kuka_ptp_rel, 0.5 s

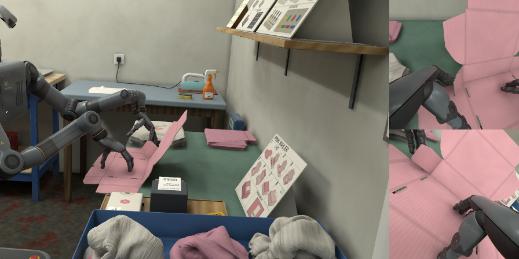R joints 26 20 -45 108 1 -86 54, 557 -31 16, 4 -1 -100, 100 2 4, 96, tips 17 -10 122, 29 106 123, 6 107 124, -18 107 121. L joints 32 35 -13 93 62 -83 43, 628 179 74, -30 -60 -75, -93 2 35, 96, tips 17 13 122, 28 -96 127, 6 -107 125, -18 -107 121. Torso joints 588. Base. Camera 848 -1641 626, 1 97 -26, 100 1 8

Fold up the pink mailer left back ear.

R: PTP_REL {A1 0.04, A2 -0.02, A3 0.00, A4 -0.10, A5 0.03, A6 0.04, A7 0.00}
L: PTP_REL {A1 -9.57, A2 -3.71, A3 0.38, A4 8.84, A5 -1.68, A6 15.02, A7 -13.03}
L: SET_index({index_x 0.8, index_y -9.3, index_z -3.2})
